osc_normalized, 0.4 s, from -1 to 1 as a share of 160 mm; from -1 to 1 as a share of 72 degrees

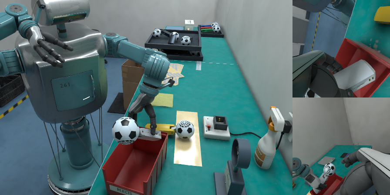R 417 -75 411, 43 71 -56, 84 -54 -3, 96, tips 15 -12 123, 21 106 124, 4 106 125. L 655 79 173, 55 -10 -83, 74 52 43, 43, tips 14 -19 124, 21 -76 125, 5 -77 126. Camera 1132 -248 649, -71 49 -51, 57 82 0

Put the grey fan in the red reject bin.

[0.000, 0.000, 0.000, 0.000, 0.000, 0.000, -1.00, 0.000, 0.000, 0.000, 0.000, 0.000, 0.000, 0.000, 0.000, 0.000, -0.007, 0.017, -0.385, 0.048, 0.031, 0.028, 0.42, 0.009, 0.006, 0.006, 0.004, -0.006, 0.006, 0.000, 0.000, 0.000]
